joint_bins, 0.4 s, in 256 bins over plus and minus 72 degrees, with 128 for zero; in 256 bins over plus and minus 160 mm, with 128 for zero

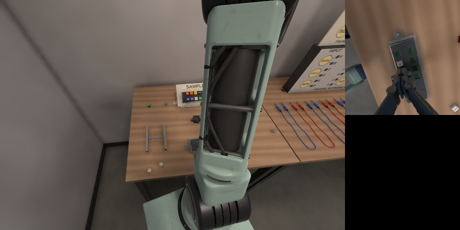R joints 8 18 -30 144 25 22 -137, 259 -166 49, 1 0 -100, 97 -24 1, 0. Torso joints 314. Base. Camera -9 110 666, 61 -22 -77, -34 -94 0

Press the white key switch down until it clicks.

126 126 126 128 126 129 130 0 127 128 128 128
